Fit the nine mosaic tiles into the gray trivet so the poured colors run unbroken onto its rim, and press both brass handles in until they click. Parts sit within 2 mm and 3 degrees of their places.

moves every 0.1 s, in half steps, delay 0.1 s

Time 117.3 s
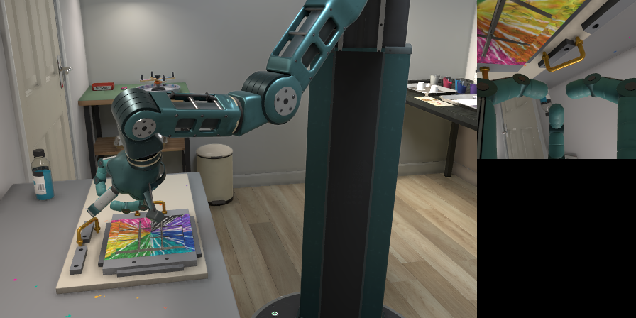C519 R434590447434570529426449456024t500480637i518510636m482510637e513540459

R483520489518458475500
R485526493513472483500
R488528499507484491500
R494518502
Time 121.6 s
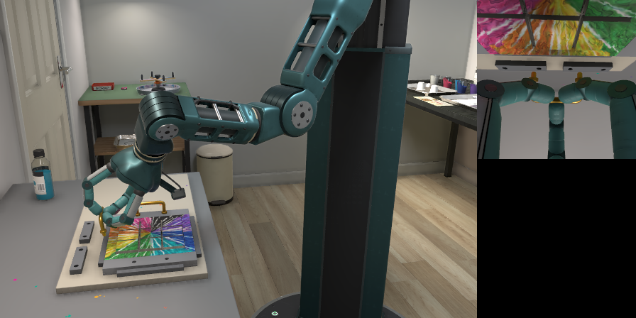C519 R438593438439576480491468406007t500488635i510506634m489506636e528552470

R534498477500438502500
R534500477500438502500
R534500477500438500500
R534500477500438500500i495497497
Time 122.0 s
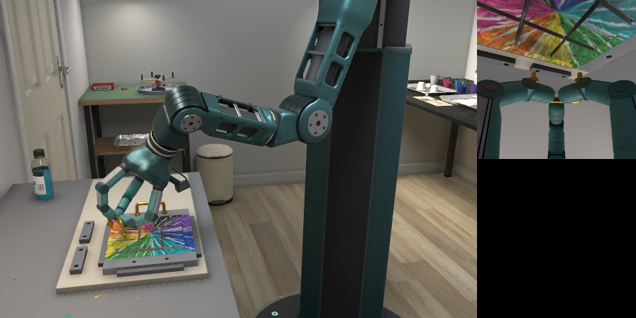C519 R446592432454576454534468412007t500488635i510506634m489506636e535556476

R534500475498438502500
R534502475498438502500
R532502477500438500500
R532504477500438500500
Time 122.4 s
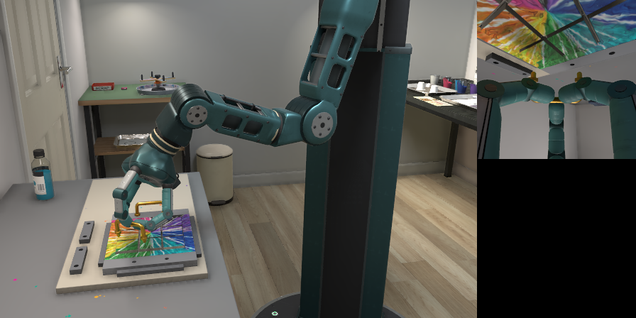C519 R454592426479575438571468437007t500488635i510506635m489506636e536557479

R530506476500442502500
R528510478500448502500
R519516484500462500500
R513520491500478500500
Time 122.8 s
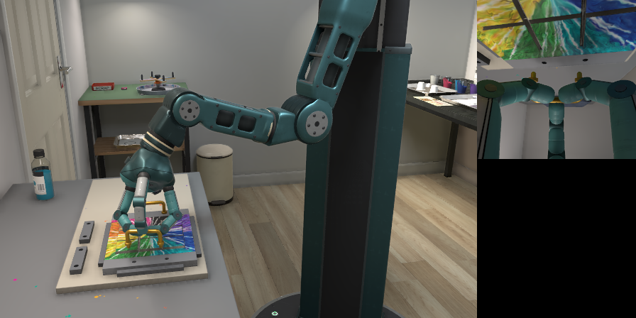C519 R460594421504575434590468470007t500488635i510506635m489506636e533556479

R506514497500490500500
hold
hold
R500504502490500499500
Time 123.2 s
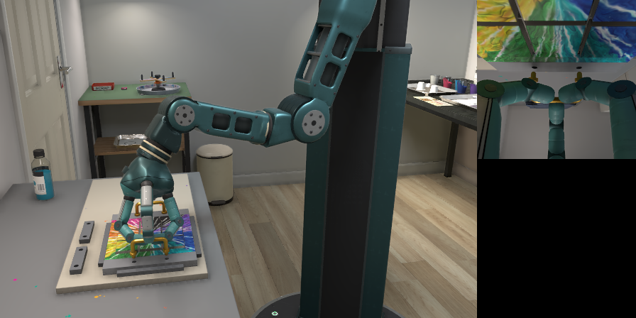C519 R462597420509575435592468476007t500488635i510506635m489506636e533556479

R500508504482500497500
R500508504
R500506502496500500500
R500504500
